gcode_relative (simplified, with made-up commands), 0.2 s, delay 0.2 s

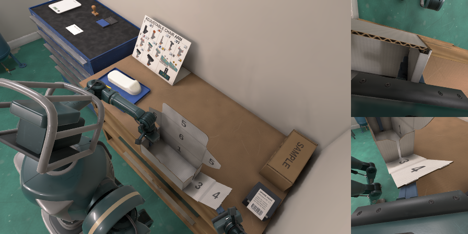R 383 -392 880, 36 77 -52, 93 -32 17, 0. L 397 52 827, 0 0 -100, -2 100 0, 9. Base. Camera 43 -411 1845, 46 38 -80, 70 -71 5

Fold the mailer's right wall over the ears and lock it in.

T1 G91 G1 X4.5 Y10.6 Z15.8 A-7.6 B-4.5 C9.9 S0.0
T2 G91 G1 X0.0 Y0.0 Z0.0 A0.0 B0.0 C0.0 S0.0
